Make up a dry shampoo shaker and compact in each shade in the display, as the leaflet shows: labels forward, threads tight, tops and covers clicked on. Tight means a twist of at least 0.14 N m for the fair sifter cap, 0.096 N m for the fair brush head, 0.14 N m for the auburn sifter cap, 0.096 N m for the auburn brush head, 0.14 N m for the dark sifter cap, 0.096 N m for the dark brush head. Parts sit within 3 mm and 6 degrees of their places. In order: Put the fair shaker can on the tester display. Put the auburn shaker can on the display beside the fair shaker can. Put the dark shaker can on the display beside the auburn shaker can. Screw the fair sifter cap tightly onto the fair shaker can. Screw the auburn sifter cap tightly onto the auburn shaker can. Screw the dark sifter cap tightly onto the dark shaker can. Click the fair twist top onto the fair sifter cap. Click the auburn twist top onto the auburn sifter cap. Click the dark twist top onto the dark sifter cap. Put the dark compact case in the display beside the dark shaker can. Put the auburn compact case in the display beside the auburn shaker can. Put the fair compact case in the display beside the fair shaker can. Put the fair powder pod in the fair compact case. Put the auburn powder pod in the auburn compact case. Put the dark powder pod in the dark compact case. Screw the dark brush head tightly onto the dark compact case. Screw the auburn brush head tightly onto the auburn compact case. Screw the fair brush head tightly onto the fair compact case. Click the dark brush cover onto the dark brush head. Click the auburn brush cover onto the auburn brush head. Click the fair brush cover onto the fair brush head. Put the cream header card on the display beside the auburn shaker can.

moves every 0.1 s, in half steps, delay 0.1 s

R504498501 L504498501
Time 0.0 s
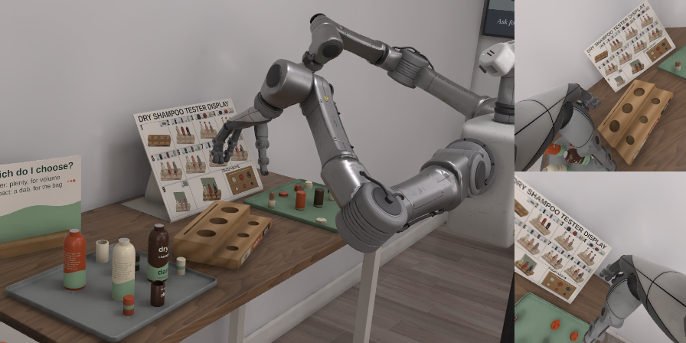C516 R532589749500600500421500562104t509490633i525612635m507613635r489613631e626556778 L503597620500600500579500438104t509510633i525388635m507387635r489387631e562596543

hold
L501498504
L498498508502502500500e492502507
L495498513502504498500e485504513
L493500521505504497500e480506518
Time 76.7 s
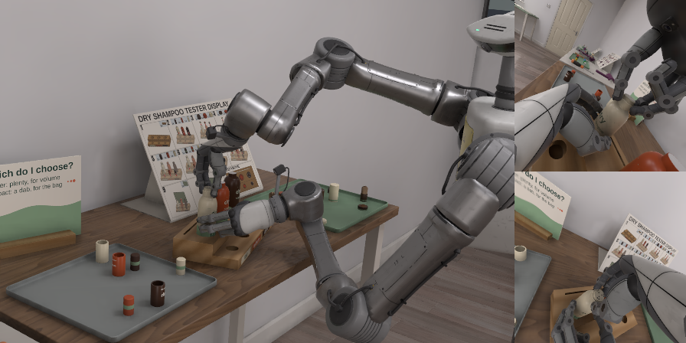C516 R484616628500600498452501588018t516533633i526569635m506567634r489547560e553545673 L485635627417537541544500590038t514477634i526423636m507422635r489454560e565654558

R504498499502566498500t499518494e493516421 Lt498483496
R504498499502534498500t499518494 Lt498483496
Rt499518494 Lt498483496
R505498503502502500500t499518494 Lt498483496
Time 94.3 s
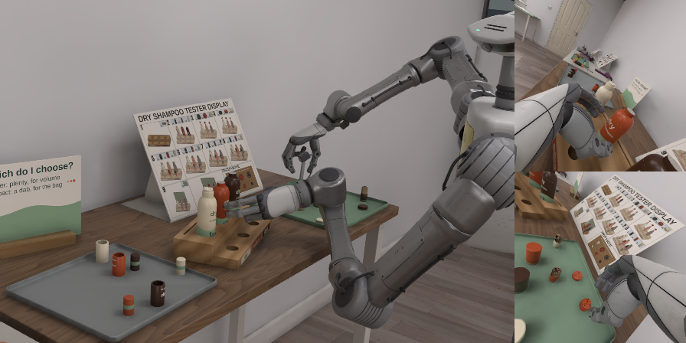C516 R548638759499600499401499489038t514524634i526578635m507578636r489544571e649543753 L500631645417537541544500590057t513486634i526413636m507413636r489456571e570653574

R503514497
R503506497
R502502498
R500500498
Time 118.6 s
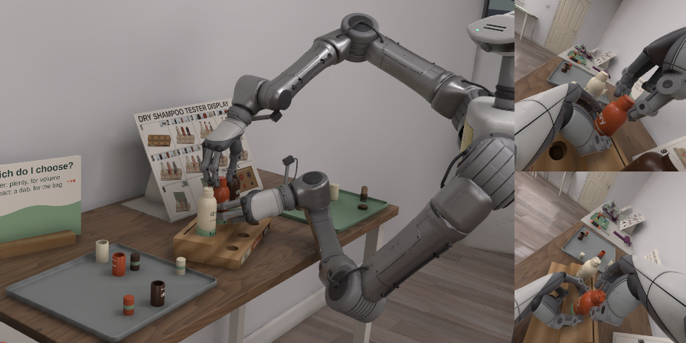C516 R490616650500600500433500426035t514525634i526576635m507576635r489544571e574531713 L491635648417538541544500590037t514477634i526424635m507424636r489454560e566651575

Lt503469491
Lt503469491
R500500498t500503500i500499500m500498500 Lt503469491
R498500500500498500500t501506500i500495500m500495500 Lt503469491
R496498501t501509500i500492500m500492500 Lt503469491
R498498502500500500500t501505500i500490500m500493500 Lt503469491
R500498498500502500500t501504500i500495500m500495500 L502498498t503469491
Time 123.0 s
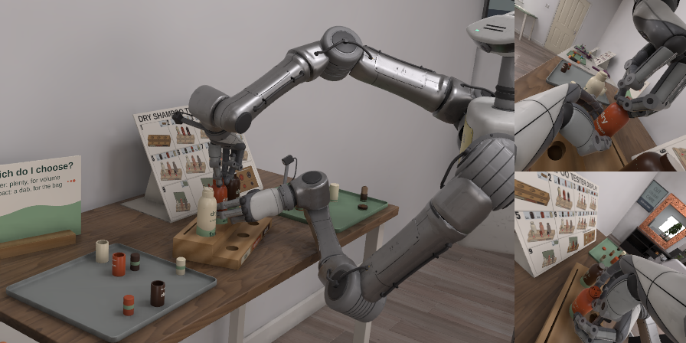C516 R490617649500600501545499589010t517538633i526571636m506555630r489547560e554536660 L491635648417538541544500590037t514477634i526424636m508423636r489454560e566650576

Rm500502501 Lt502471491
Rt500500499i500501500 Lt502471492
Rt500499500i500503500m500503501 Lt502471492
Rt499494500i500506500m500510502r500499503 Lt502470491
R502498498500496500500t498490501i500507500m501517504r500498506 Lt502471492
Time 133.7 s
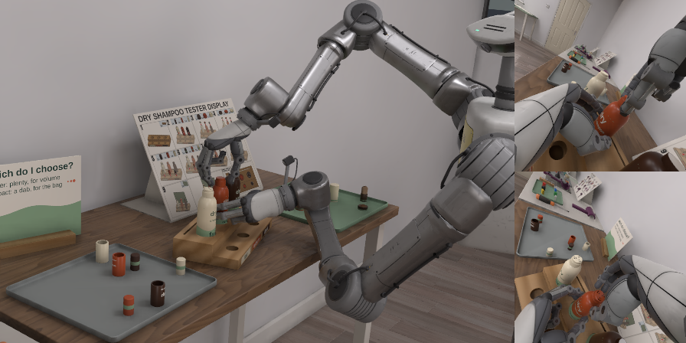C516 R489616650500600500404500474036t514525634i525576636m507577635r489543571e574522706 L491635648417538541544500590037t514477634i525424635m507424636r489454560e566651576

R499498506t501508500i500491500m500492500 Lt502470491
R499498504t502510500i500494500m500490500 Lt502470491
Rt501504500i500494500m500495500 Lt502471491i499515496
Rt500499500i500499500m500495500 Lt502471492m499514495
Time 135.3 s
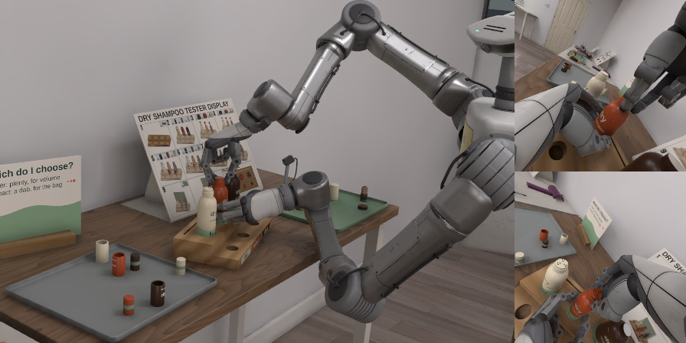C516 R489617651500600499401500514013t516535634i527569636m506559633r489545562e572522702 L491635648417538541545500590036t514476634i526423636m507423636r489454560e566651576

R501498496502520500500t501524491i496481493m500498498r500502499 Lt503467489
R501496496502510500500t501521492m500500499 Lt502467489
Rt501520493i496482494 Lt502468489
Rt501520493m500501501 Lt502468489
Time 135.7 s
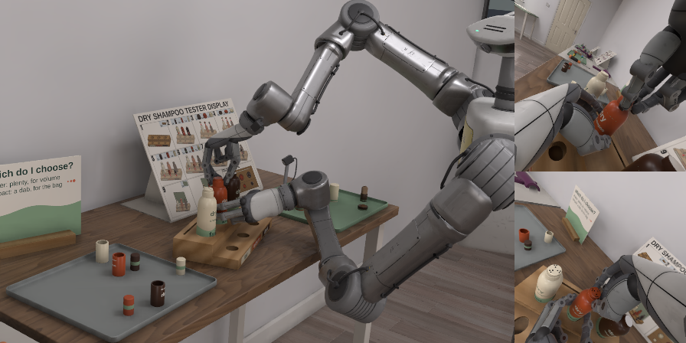C516 R489617651500600499405500530010t516537633i527569636m506556630r489547560e570522698 L491635648417538541544499590036t514475634i526422636m506423636r489454560e566651576

Rt501521493 Lt502468490
Rt501517494i497486495 Lt502469490
Rt500506498i499495498m500500499 Lt502469490
Rt500499500i500501500 Lt502470490i498520494
Lt501470491m500517494
Ri500501500m500501500 Lt501471491
Rt500501499i500501500m500502500 Lt501471491
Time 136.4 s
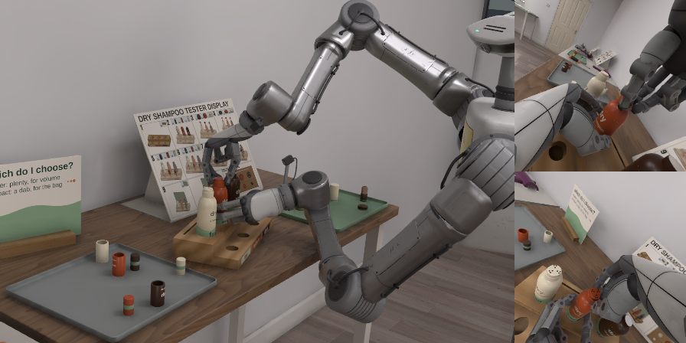C516 R489617651500600500405500531014t516533634i527570636m506557630r489547560e570521698 L491635648417538541544499590036t514475634i526422636m506423636r489454560e566651576

Rt500500499i500503500m500504501 Lt501471491i498519495
Rt499496499i499505499m500511502r500499503 Lt501471491m500516494
R500498498500496500500t499492500i499506500m501518504r500499505 Lt501471491
R503498495500472500500t499492500i499504500m501519504r500499506e505504515 Lt501471492
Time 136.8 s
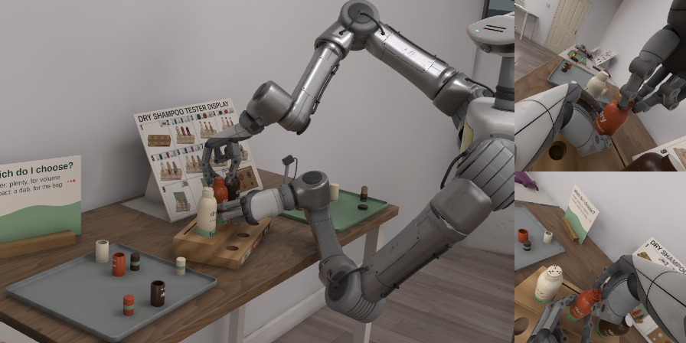C516 R489616651500600500405500531021t515531634i527573636m506562631r489547561e570521698 L491635648417538541544500590036t514476634i526423636m506423636r489454560e566651576

R506498493500446500500m500509503r500499506 Lt501471491
R505498495500448500500t500499500m500501501r500499505 Lt501470491
R504500499500466500500i499499500r500498504 Lt501470491i497517495m500515495
R503498497500484500500m500499500 Lt501470491
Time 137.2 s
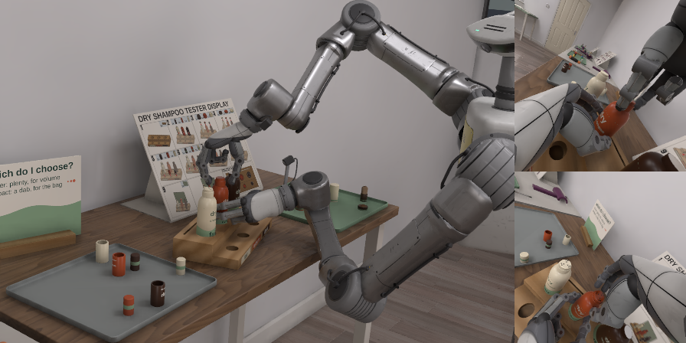C516 R489616650500600500400500503038t514523634i526577636m507578635r489545569e572522703 L491635648417538541544500590036t514477634i526424636m507424635r489454560e566651576

R503498497 Lt501470491
Rr500500501 Lt501469491i498517495
Lt501469491
Ri500497500m500499501 Lt501469490
Rt500503501i500494500m500496501 Lt501469490
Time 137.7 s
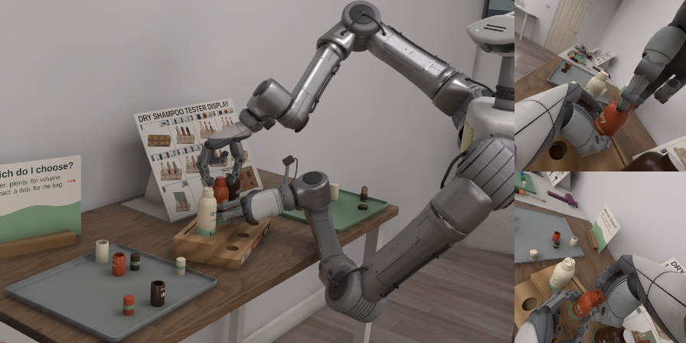C516 R489616650500600500400500496036t514524634i525576636m507577635r489544571e573523704 L491635648417538541544500590036t514477634i526424635m507424635r489454560e566651576

R502498500t501507501i500491500m500492500 Lt501469490
Rt502510501m500490500 Lt501468490
Ri500493500m500494500 Lt501468490
Rt500501499i500497499 Lt501468490
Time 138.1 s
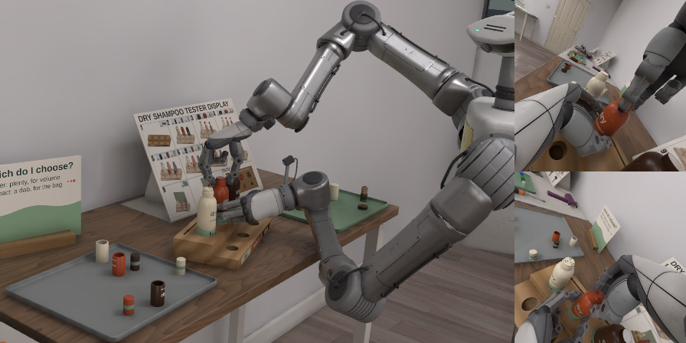C516 R489616650500600500400500496023t515530635i525569636m507569636r489544571e573523704 L491635648417538541544500590036t514477634i526424635m507424635r489454560e566651576

Rt501513496i499491497m500495497r500500499 Lt501468490
Rt503526490i498486494m499489494r500500497 Lt501468490
Rt504537485i497481493m499484492 Lt501468490
Rt504536484i497480492r500500497 Lt501468490
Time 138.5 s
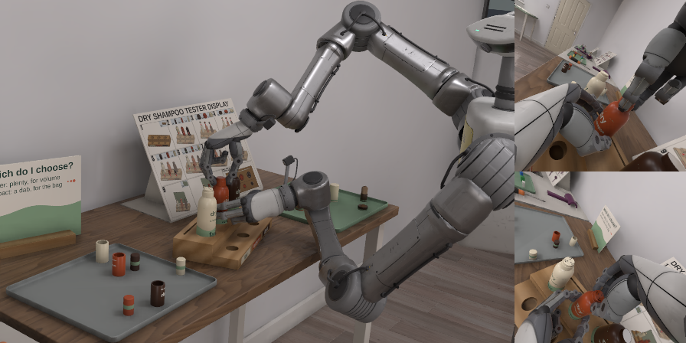C516 R489616650500600500400500496018t516532634i526567635m506566635r489544570e573523704 L491635648417538541544500590036t514477634i526424635m507424635r489454560e566651576

R503498497500502500500t504536484i496479492m500485493r500500497 Lt501468490
R502498498500512500500t504536484r500500497 Lt501468490
R500498498500524500500t504535485r500500497e490498481 Lt501468490
R501498496500532500500t504535485r500501497 Lt501468490
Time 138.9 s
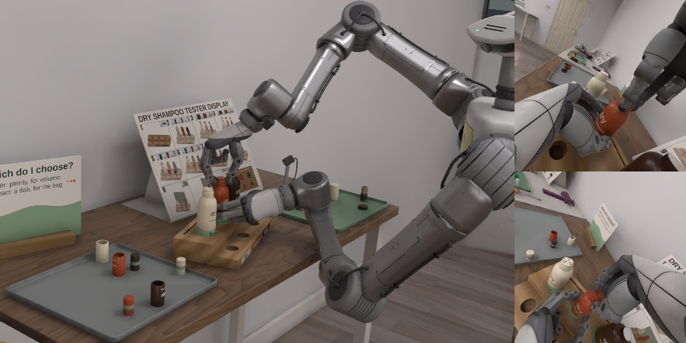C516 R489617650500600500400500502017t516533634i526567636m507566635r489544566e573523704 L491635648417538541544500590036t514477634i526424635m507424635r489454560e566651576

R501498496500534500500t504534485r500501497 Lt501468490
R503498497500534500500t504533486i496481493m498486494r500501497 Lt501468490i498518495
R502498498502534500500t503533487r500501497 Lt501469491
R502498498502524500500t503532487m499487494 Lt501469491
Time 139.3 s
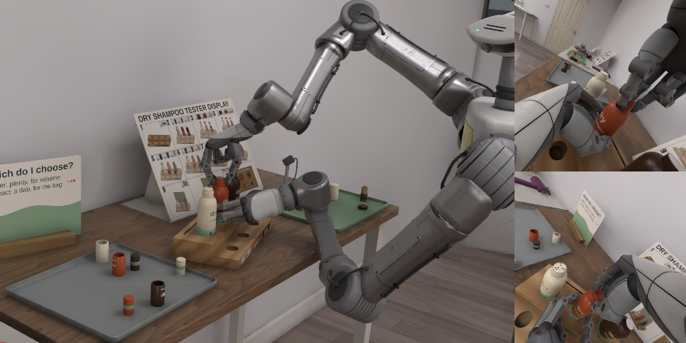C516 R489617650500600499403500525017t516533634i527567636m506565634r489545562e571522700 L491635648417538541545500589036t514476634i526424636m507424636r489454560e566651575

Rt503530488m500489495r500501499e493498484 Lt501469491
R500496498t503530488i496481493 Lt501470491i497518495
Rt503529488 Lt501470491
Rt502524492i497485495m500492496 Lt501476494i498514496m499512496
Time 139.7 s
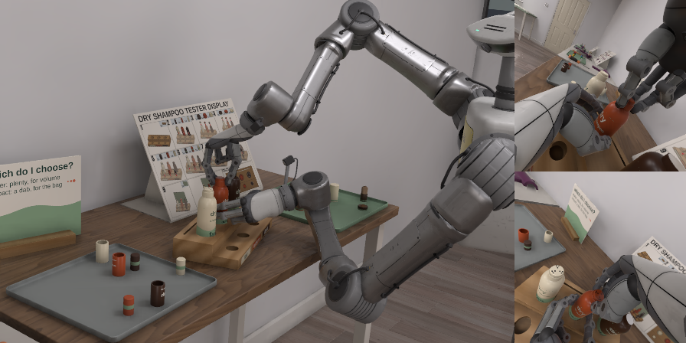C516 R489617650500600500405500532017t516533634i527567636m506565634r489546560e570521697 L491635648417538542545500589036t514476634i526423636m507424636r489454560e566651575

Rt501509498i498494499m500497499 Lt500491499i500506499m500505499
Rt500499500i499500500m501500500 Lt500501500i501500500m501500500
Ri499501500m500501500 Li500499500m500499500
hold
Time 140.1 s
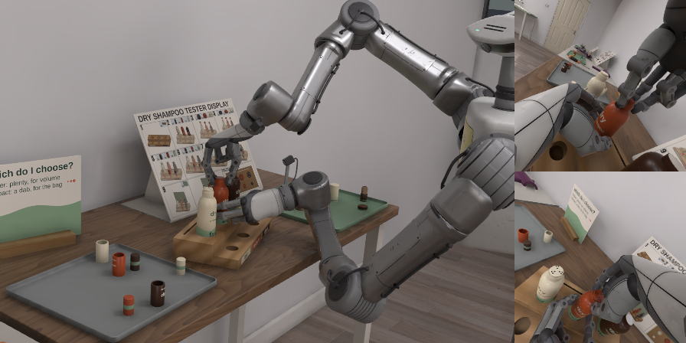C516 R489616650500600500405500532020t515531634i527568636m506566635r489546560e570521697 L491635648417538541545500589039t514478634i527422636m508422636r489454560e566651575

Rt500500499i500501500m499501500 Lt500501500i499499500m500499500
Rt500498500i500502500m500502500 Lt500502500i500498500m500498500
Rt499495500i500506499m500506500r500499503 Lt499506500i500494500m500493500r500501503
R502496498t499492500i499509499m501510500r500499506 L503498497t499508500i500492499m500491499r500502506
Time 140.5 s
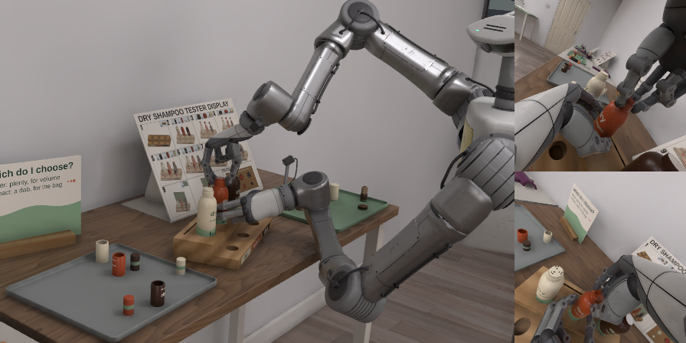C516 R489616650500600500405500532024t515529634i527571636m506568635r489546561e570521697 L491635648417538541544500590043t514480634i526420636m507420636r489454560e566651576

R502476498t499494500i499507499r500499506 L516492491t499506500r500503507
R503452503500498500500t500498500i499503500r500499506 L534484483t500502500i499497500m499497500r500502507
R516440528500484500500r500499505e538470533 L557474482m499500500e508508490
R530446558500468500500r500499504e561474569 L576468488r500500503e505504497
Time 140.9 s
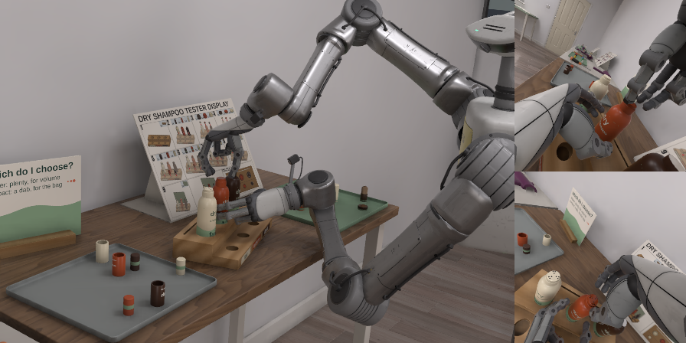C516 R489610651500600500405500531038t514523634i526578635m507577635r489544568e571518697 L495633646417538541544500590057t513486634i526412635m507412636r489457569e568652575

R540472589500456500500m500501500e571494598 L575472523e487486520
R545504602498450500500e573516606 L562482561r500500501e469462546
R548526609498446500500 L536494586e459446563
R548532607500446500500e573540596 L515504587498498500500e471446567
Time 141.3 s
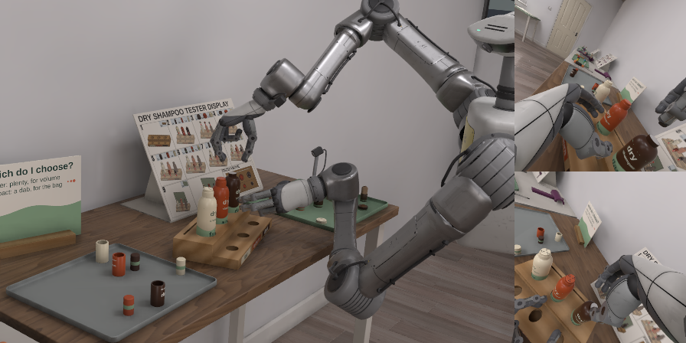C516 R497606669500600500400500499038t514524634i525578635m507578635r489544571e586516715 L509628653417537541544500590057t513485634i525413636m507413635r489457571e566649578

R547530601500446500500e569546587 L498508563e477458548
R548528597500448498500e562544571 L487508532e477470521
R545526594500450498500e555542557 L485504511e479480503
R544526590500450500500e551558556 L489502502e484486500
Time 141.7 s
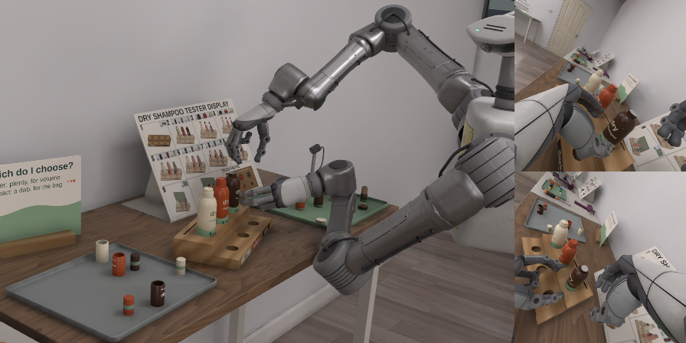C516 R506613691500600500408500462038t514524634i525578635m507578635r489544571e601524733 L508630665416537540543501590057t513485634i525413636m507413635r489457571e560640588

R550528589500450500500 L496500501e490492500
R562528592500448498500 L498500502
R571526587500446498500 L500498500
R578526581500444498500
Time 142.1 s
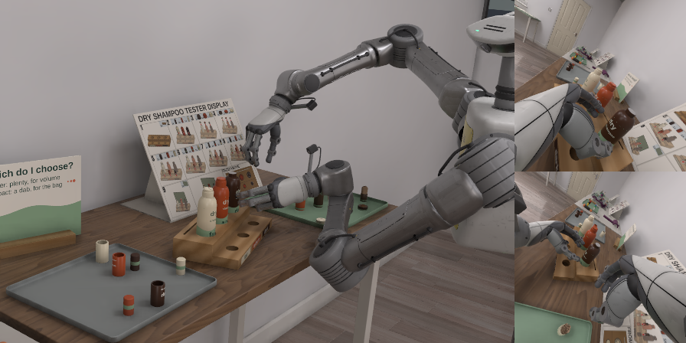C516 R517619710499600500428499431038t514524634i525578635m507578635r489544571e613537745 L507631666416538540544501590057t513485634i525413636m507413635r489457571e558638588

R584524576500444498500e534544524
R587524570499444496500e529532517
R589524569501446496500e524528513
R591526569501446496500e520526511
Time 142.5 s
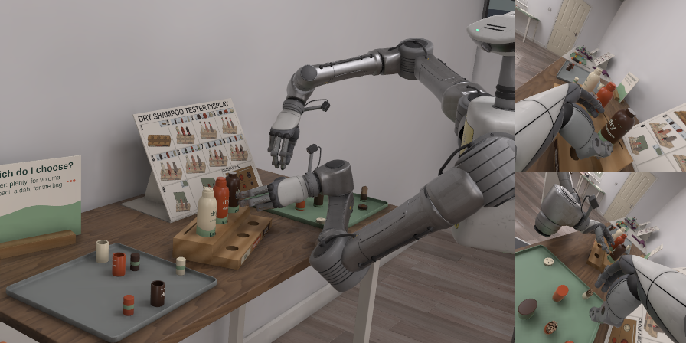C516 R534624726498600500460499408038t514524634i525578635m507578635r489544571e623546751 L507631666417538540544501590057t513485634i525413636m507413635r489457571e558638588

R591526569501444496500e513520507
R591526569501444496500e511520507
R590526567501446496500e507518506
R591526569501446496500e507514504
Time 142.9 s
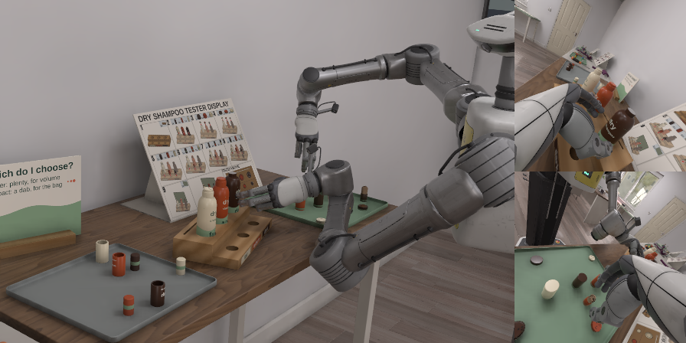C516 R553630741498600500498500400038t514524634i525578635m507578635r489544571e630549753 L507631666417538540544501590057t513485634i525413636m507413635r489457571e558638588

R589528569501446496500
R588534567503446497500
R570538552503456497500
R541536529503472497500
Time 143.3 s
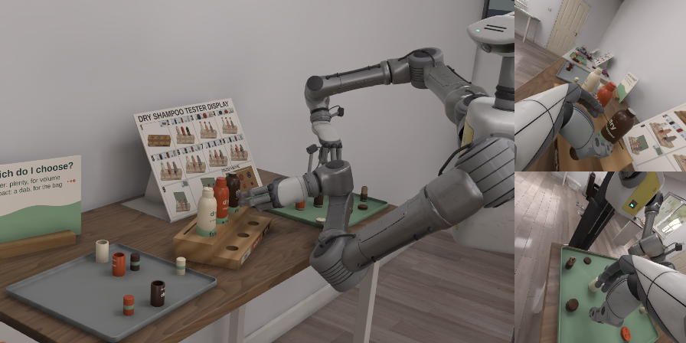C516 R570637756498600499535500407038t514524634i525578635m507578635r489544571e634552754 L507631666417538540544501590057t513485634i525413636m507413635r489457571e558639588

R518528510501486496500
R508518502
R504508499502496498500
R504504499
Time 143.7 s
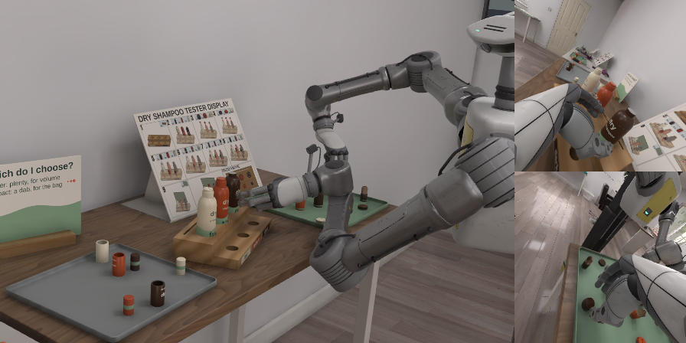C516 R574642759499600499544499410038t514524634i525578635m507578635r489544571e633555755 L507631666417538540544501590057t513485634i525413636m507413635r489457571e558639588

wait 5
R501496496 L501498496
hold
R501496496
hold
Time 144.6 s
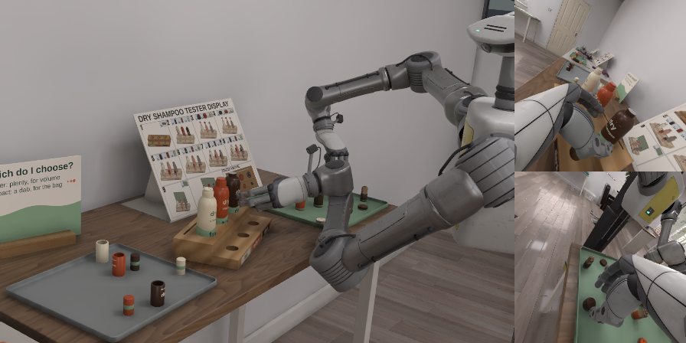C516 R574642759500600500545500411038t514524634i525578635m507578635r489544571e633555755 L507631665417538540544501590057t513485634i525413636m507413635r489457571e558639588

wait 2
Re500514502
Re505526505
Re509534506
Re509538506
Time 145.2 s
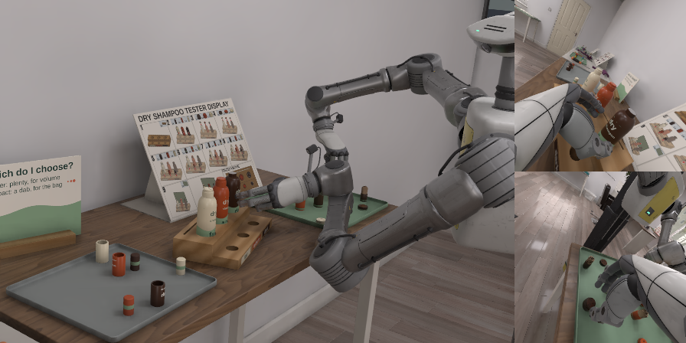C516 R574642759500600500545500411038t514524634i525578635m507578635r489544571e634557755 L507631665417538540544501590057t513485634i525413636m507413635r489457571e558639588

Re509536504
Re505538505
Re507540504
Re505538503
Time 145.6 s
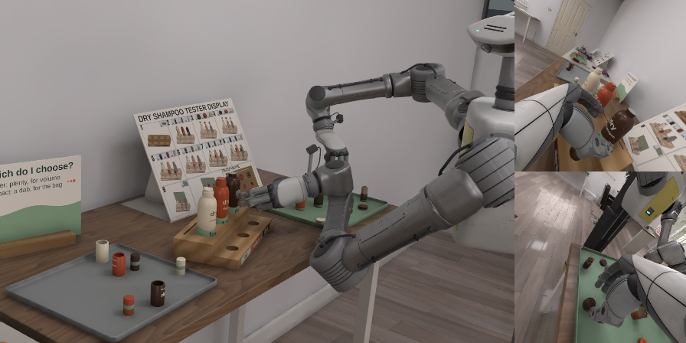C516 R574642759500600500545500411038t514524634i525578635m507578635r489544571e637564756 L507631665417538540544501590057t513485634i525413636m507413635r489457571e558639588

hold
hold
hold
hold
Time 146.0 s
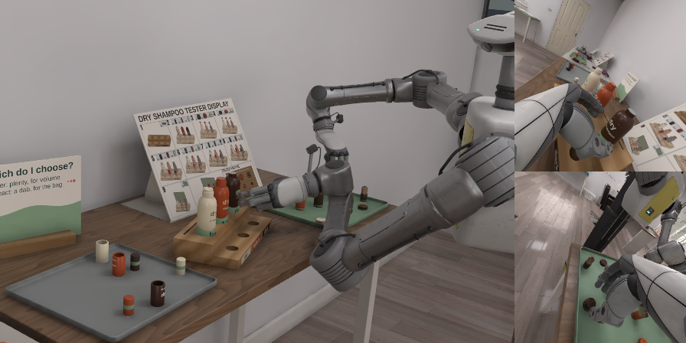C516 R574642759500600500545500411038t514524634i525578635m507578635r489544571e639568757 L507631665417538540544501590057t513485634i525413636m507413635r489457571e558638588

hold
R500506498 L491502502e487490501
R498516500 L480506508e477478503
R498528500 L469510512502502500500e470472504
R498532500 L466514513e472470504
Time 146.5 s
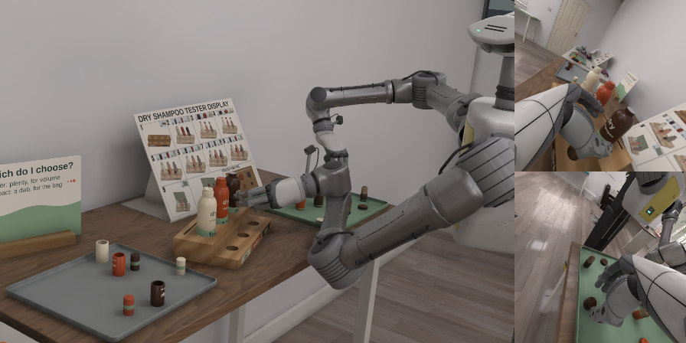C516 R574644759500600500545500411038t514524634i525578635m507578635r489544571e638569757 L505632666416537540544501590057t513485634i525413636m507413635r489457571e555636588

R500528498 L471512510e480476506
R502520498 L478506507e489482506
R503510497 L489502502e495490505
L496500499
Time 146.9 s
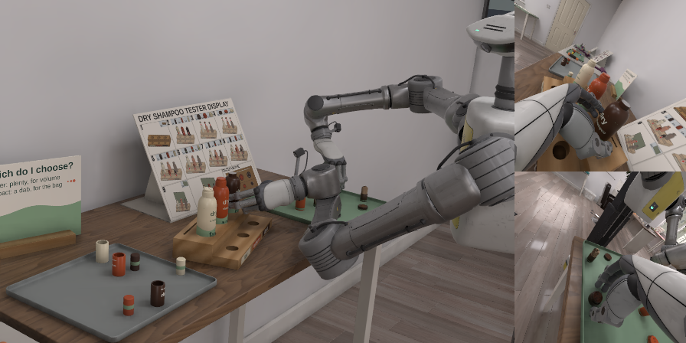C516 R573650759500600500545500411038t514524634i525578635m507578635r489544571e636572757 L498635669417537541544500590057t513485634i525413636m507413635r489457571e551632588

hold
hold
R500500498t500501500i500498500m500499500 Lt500498500i500502500m500502500
R500502498500498498500t501505500i500495500m500496500 Lt501495500i500505500m500505500
Rt501508500i500491500m500492500 Lt501492500i500508500m500508500
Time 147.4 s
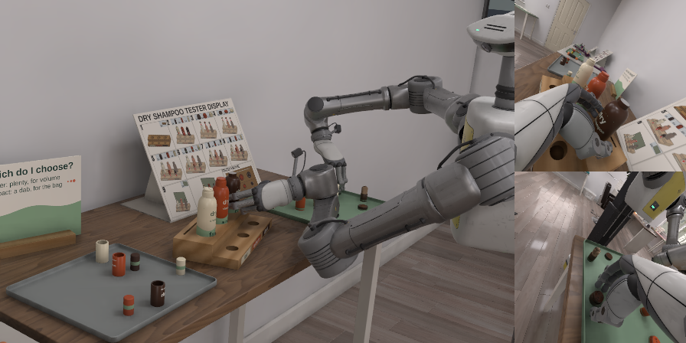C516 R573651759500600500545500411038t514524634i525578635m507578635r489544571e636572757 L498635669417537541544500590056t513485634i525413636m507413635r489457571e551631588

R500498498500500500500t502510500i500490500m500490500 Lt502490500i500510500m500510500
Rt501509500i500495500m500490500 Lt500499500i500501500m500501500
Rt500498500i500499500m500496500 Lt500495499i500503499m500502499r500500499
Rt500502499i500496499m500500499 Lt501488498i499505499m500505498r500500497
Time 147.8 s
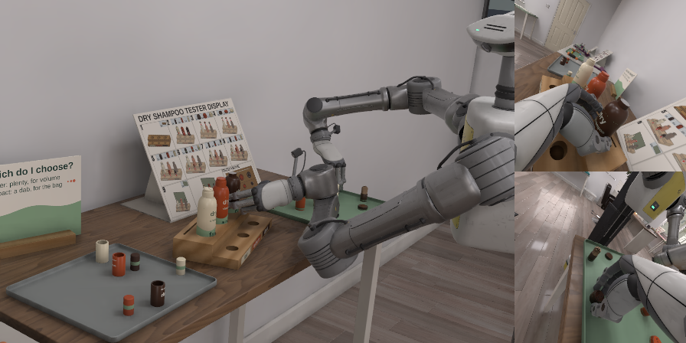C516 R573651759500600500546500411021t515531635i526569636m507568635r489544571e636573757 L498635669417537541544500590041t514478634i526421636m507421636r489457571e551631588

Rt501509497i499493498m500498498r500500498 Lt501483496i499509498m500509497
Rt501514496i499493498m500496498r500500497 Lt501484497m500508498r500500497
R501494496t501513497r500500497 Lt501484497i499509498m500509498r500500497
R501474496t501512497i499493498r500500497 Lt501484497r500500497
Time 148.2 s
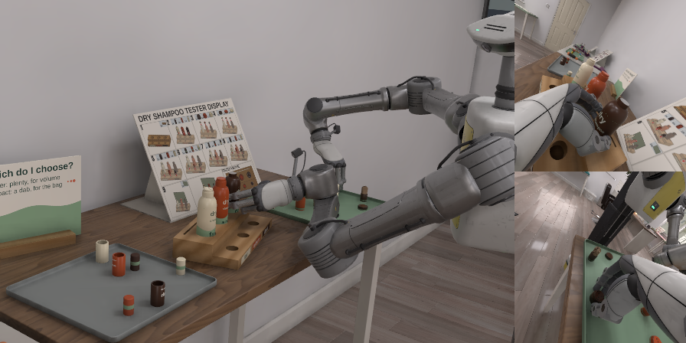C516 R573652759500600500546500411020t515532634i526568636m507568635r489544569e636573757 L498635670417537541544500590038t514476634i525422635m507422635r489457568e551631588

R499448494t501512497r500500497 Lt501484497r500499497
R484426478t501512497m500495499r500500497 Lt501484497r500499497
R466420458500498500500t501513497i498492498r500501497 Lt501484497r500499497
R446430437t501514496i498491498m500494498r500501497 Lt501484497i500508499r500499497
